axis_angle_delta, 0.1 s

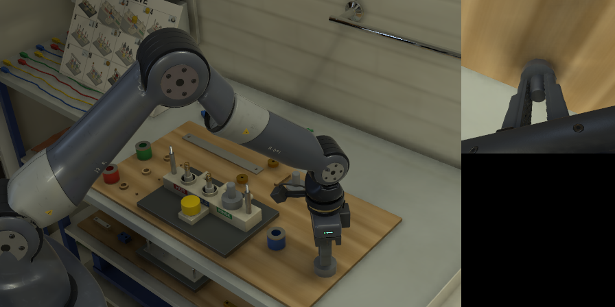R 561 -206 810, 1 0 -100, 62 79 1, 17. Base. Camera -160 -925 1768, 48 66 -57, 78 -62 -7

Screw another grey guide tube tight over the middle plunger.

position: 0.0 0.0 0.5; gripper: 0.0
base: 0.0 0.0 0.0
